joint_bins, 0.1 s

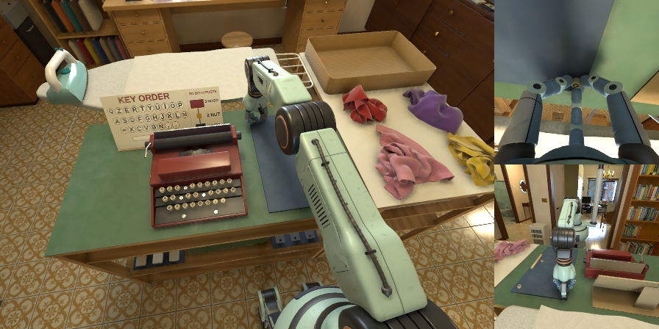R joints -6 69 32 -1 64 -65, 713 80 845, 12 1 -99, 32 95 5, 14, tips 0 -16 147, 12 7 147, -13 7 147. Torso joints 277. Base. Head -8 56. Camera 43 200 1515, 55 -8 -83, -14 -99 0

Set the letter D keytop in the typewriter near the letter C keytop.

128 123 139 128 122 128 18 128 128 128 128 128 128 128 128 128 128 128 128 128 128 128
